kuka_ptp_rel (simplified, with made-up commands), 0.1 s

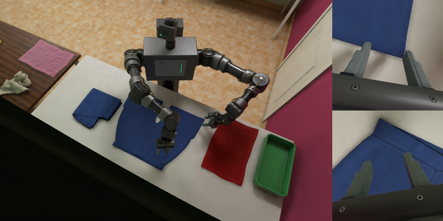R joints 110 -8 -122 61 -71 10 -30, 681 -61 107, 36 -19 -92, 11 -96 24, 51. L joints 102 51 -112 108 -58 34 -146, 446 248 58, -27 -51 -82, -89 46 0, 53. Torso joints 625. Base. Camera 973 -54 1272, -45 2 -89, 2 100 1

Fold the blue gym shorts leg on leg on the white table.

R: PTP_REL {A1 -1.28, A2 -0.44, A3 -0.11, A4 -2.30, A5 0.15, A6 -0.87, A7 2.57}
L: PTP_REL {A1 -0.11, A2 -0.04, A3 0.02, A4 0.05, A5 0.08, A6 -0.12, A7 0.07}
L: GRIP(51.1)
